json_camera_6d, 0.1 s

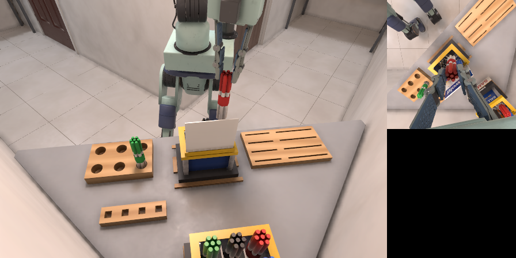R 80 -135 530, 0 68 73, 92 29 -27, 26. Base. Camera 625, 0 -68 -73
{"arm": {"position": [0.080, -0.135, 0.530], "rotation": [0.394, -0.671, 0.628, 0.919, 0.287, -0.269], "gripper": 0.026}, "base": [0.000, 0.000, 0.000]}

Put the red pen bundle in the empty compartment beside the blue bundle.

{"arm": {"position": [0.080, -0.132, 0.533], "rotation": [0.393, -0.671, 0.629, 0.920, 0.287, -0.269], "gripper": 0.000}, "base": [0.000, 0.000, 0.000]}
